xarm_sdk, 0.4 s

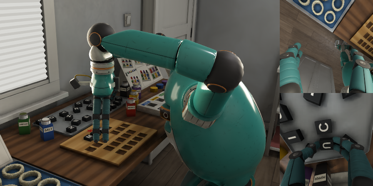R 429 -468 26, 0 0 -100, 77 -64 0, 31, tips 0 -24 145, 12 24 147, -12 25 146. L 372 403 257, 0 0 -100, 0 -100 0, 126, tips 0 75 145, 12 -74 147, -12 -74 147. Base. Camera 293 1153 606, -2 -95 -32, -100 2 2
right.set_servo_cartesian([429.1, -467.9, 25.5, 180.0, 0.3, 50.3])
right.set_gripper_position(211)
right.move_thumb(0.0, -24.1, 145.4)
right.move_index(11.5, 24.1, 146.6)
right.move_middle(-11.5, 24.6, 146.4)
left.set_servo_cartesian([371.8, 402.5, 257.5, 179.9, 0.0, 0.0])
left.set_gripper_position(850)
left.move_thumb(0.0, 75.1, 145.4)
left.move_index(11.5, -74.1, 146.5)
left.move_middle(-11.5, -74.1, 146.5)
base.move(0.0, 0.0, 0.0)

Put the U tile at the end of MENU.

right.set_servo_cartesian([429.1, -449.4, 61.2, 179.9, 0.2, 50.6])
right.set_gripper_position(113)
right.move_thumb(0.0, -13.9, 142.6)
right.move_index(11.5, 16.0, 144.7)
right.move_middle(-11.5, 16.5, 144.6)
left.set_servo_cartesian([371.8, 402.5, 257.6, 179.9, 0.0, 0.0])
